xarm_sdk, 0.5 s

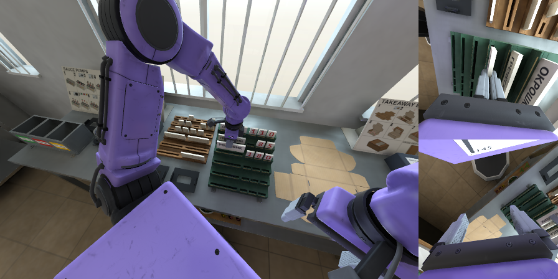R 258 -75 381, 0 0 -100, 0 100 0, 94. L 449 248 184, 0 0 -100, 86 50 0, 7. Base. Head 43 51. Camera 106 52 694, 46 43 -78, 68 -73 0
right.set_servo_cartesian([257.8, -75.2, 381.0, 180.0, 0.0, 180.0])
right.set_gripper_position(850)
left.set_servo_cartesian([448.6, 247.5, 183.7, -179.8, -0.1, 120.3])
left.set_gripper_position(63)
base.move(0.0, 0.0, 0.0)
head.move(43.1, 51.1)

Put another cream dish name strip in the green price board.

right.set_servo_cartesian([257.7, -75.2, 381.0, 179.9, -0.1, 180.0])
left.set_servo_cartesian([448.6, 247.6, 171.4, -179.9, 0.0, 120.4])
left.set_gripper_position(0)
